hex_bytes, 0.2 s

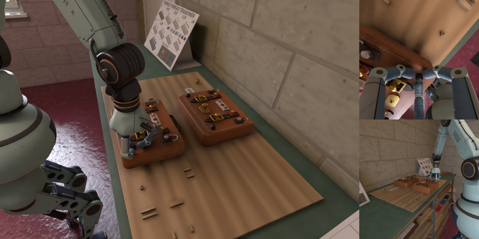R -115 438 406, 0 100 0, -92 0 -40, 19, tips 0 -18 131, 15 9 131, -15 8 131. Base. Camera 503, 2 63 78, 100 -3 0

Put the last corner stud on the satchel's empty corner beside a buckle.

7FE8017EE800800800D638007F18078008008007F4806805800800800
